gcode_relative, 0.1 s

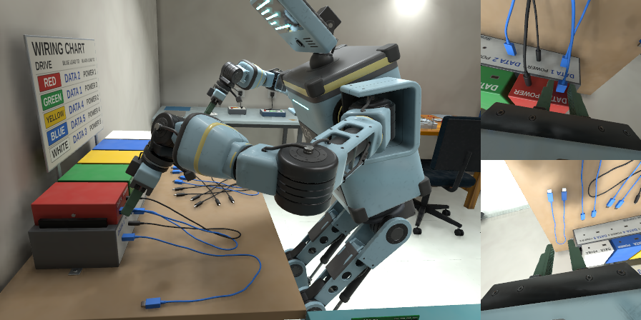R 454 -386 1012, 51 0 -86, -1 100 0, 28. L 629 284 933, 50 0 -87, 1 100 0, 28. Base. Camera 458 948 1288, -11 -93 -34, -99 10 5

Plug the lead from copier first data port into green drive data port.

T2 G91 G1 X-3.1 Y0.5 Z3.2
